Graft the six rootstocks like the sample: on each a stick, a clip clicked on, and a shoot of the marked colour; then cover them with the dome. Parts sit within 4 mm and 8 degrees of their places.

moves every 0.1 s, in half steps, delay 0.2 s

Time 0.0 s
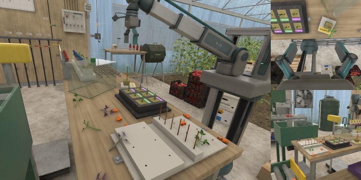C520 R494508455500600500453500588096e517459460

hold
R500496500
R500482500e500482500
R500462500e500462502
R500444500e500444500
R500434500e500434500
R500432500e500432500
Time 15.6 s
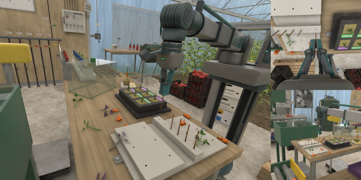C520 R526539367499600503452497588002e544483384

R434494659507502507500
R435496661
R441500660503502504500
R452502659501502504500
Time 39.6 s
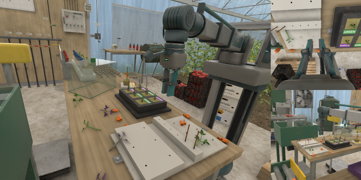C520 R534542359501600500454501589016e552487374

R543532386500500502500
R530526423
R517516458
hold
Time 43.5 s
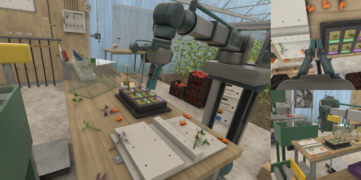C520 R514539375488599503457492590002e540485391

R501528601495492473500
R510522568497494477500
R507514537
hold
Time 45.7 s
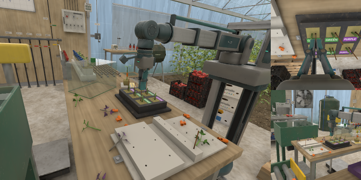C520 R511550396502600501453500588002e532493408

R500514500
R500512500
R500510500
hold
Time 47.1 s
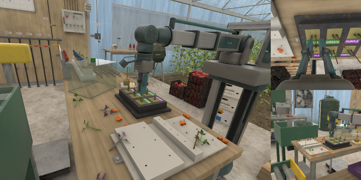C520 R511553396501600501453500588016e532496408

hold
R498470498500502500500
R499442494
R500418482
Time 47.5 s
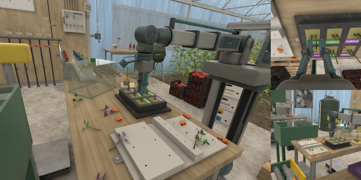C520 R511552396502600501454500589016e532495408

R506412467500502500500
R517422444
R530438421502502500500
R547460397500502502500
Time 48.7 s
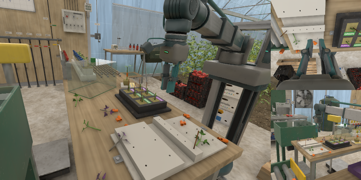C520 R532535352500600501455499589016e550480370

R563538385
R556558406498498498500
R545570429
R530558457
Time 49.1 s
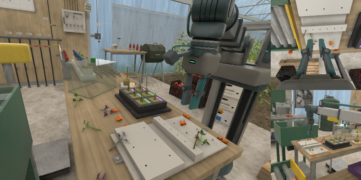C520 R543540333500600501454499589016e558485353

hold
hold
R502504498
hold
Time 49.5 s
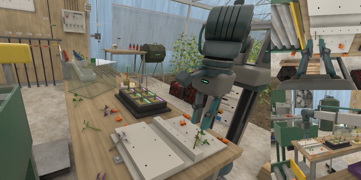C520 R547547328500600500454500589016e561491348

hold
R500518500
R500536502
R500554502
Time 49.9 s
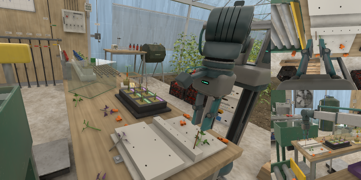C520 R547548328500600500454500589016e561492348

R500556502
R500540500
R500524500
hold
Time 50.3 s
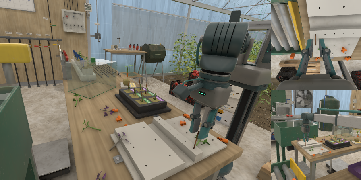C520 R547556328500600500454500589016e561499348

R500502500500500500484
hold
hold
hold
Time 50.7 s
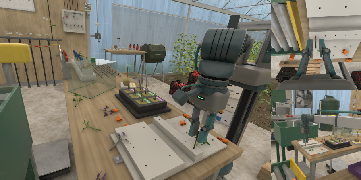C520 R547557328500600500454500589011e561500348

hold
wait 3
R500474500
R500448500
R498426504500498502500
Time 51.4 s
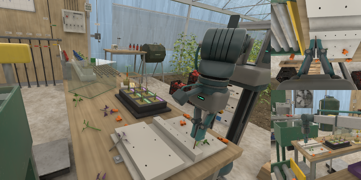C520 R547557328500600500454500589002e561499348

R495424511
R484432530499498506500
R473446555499496508500
R459462586498494512500
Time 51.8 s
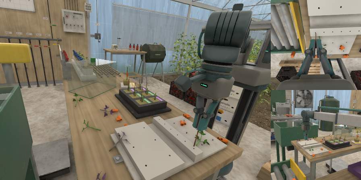C520 R546546329500600500453500588002e561489350

R447476612498492516500
R441486634500494518500
R439492646502494518500
R440494654504498517500
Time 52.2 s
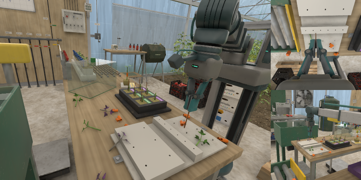C520 R539540342493600499450498587002e559485365

R442494656506500515500
R448496657
R454498655505502507500
R470504654504504497500
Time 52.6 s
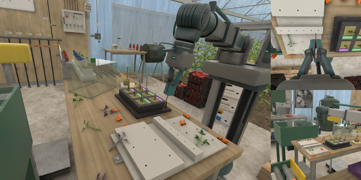C520 R530539366484599500450492586002e556485387

R487510650502506484500
R505522636500508472500
R517530617498508466500
R518526579497506473500
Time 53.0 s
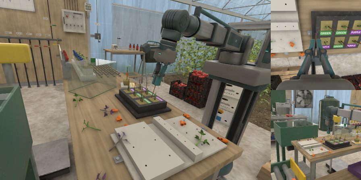C520 R525540391487599502451492587002e551486407

R513514544
R506506517
R501502504500500498500
hold
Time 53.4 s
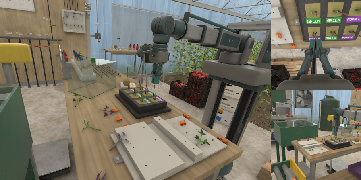C520 R527543403501600501454500589002e548488417

hold
hold
R500504500
R498510500500500498500
R498514500
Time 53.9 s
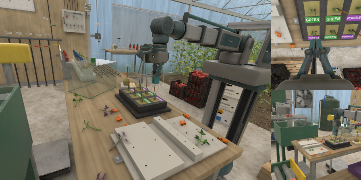C520 R527544404501600501454500589002e547488417

R498514500
R500514500
R500514500
R500514500
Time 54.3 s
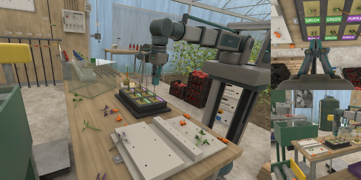C520 R527546404502600501454500589002e547490417

R500514500
R500514502
R500514502
R500516500
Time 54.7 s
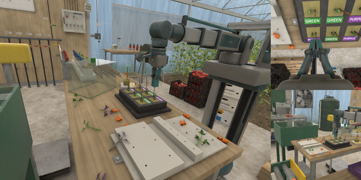C520 R527548404502600501454500589002e547492417

R500516500
R500516500
R500514500
R500514500
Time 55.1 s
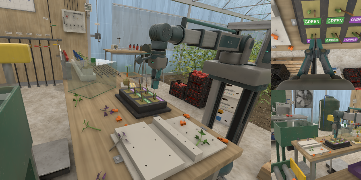C520 R527550404502600501454500589002e547494417

R500512500
R500510500
hold
hold
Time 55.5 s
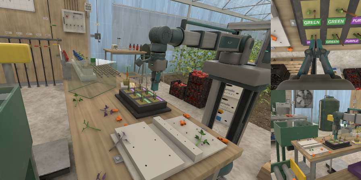C520 R527552404502600501454500589002e547496417

hold
R500500500502500500510
hold
hold
hold
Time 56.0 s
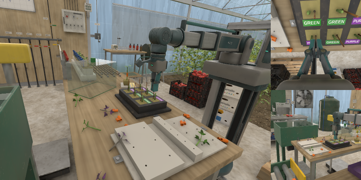C520 R527553404502600501454500589003e547496416

hold
hold
hold
hold
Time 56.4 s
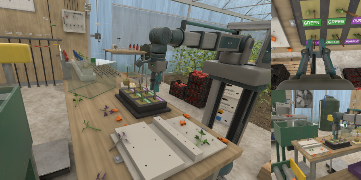C520 R527553404502600502454499589016e547496416

R500478500500510500500
R500456498502522500500
R501444496504542501500
R505448493506564503514
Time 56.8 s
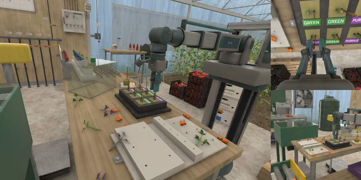C520 R527552404502600502456499590016e547496416

R512466481508586503500
R522482469510604503500
R535500450510614503500
R545516435510620503500
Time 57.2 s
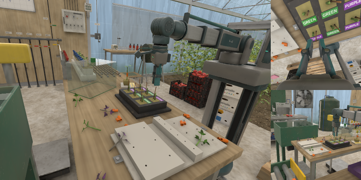C520 R528544401502600505497495600021e548488413

R552528422508622503500
R555536412507624505500
R556542404505624507500
R557548398505622509500
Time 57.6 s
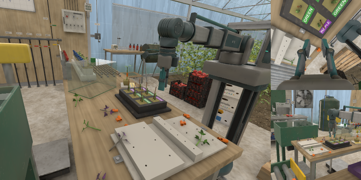C520 R536547390504600508559491580030e553491401

R554554394502620512500
R550560391502618514500
R547564399500608514500
R540564410498594512500
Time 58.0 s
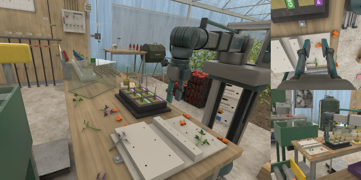C520 R545555374503600508596495527030e561498387

R528548439499566508500
hold
hold
hold
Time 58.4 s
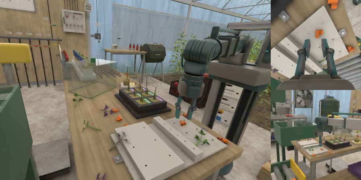C520 R550563363501600507599500487030e566505378

hold
hold
R502516500500500498494
R502530502
R502540502
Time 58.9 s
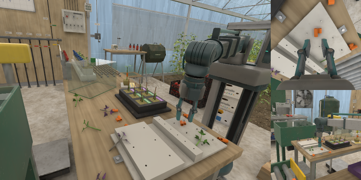C520 R550564362501600507599501483030e566506377

R501538504
R502530502
R500522502
hold
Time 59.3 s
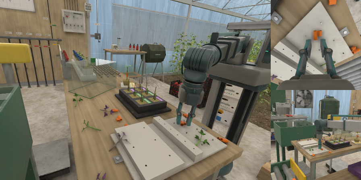C520 R551570362501600507599500483024e566511377

hold
hold
R500500500498500500485
hold
